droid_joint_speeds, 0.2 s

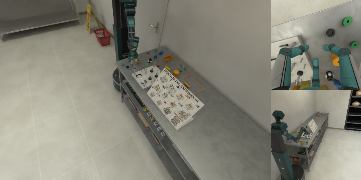R joints 22 30 110 -15 -101 -165, 503 -198 91, 1 0 -100, -71 70 -1, 47, tips 0 -32 152, 27 16 152, -27 16 152. Torso joints 646. Base. Camera 1411 -731 1005, -52 33 -79, 50 86 3

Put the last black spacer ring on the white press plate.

[0.26, -0.51, 0.32, -0.02, 0.16, 0.08, 0.68, 0.000, 0.000, 0.000, 0.000, 0.000, 0.000, 0.000, 0.000, 0.000, 0.000, 0.000, 0.000, 0.00]
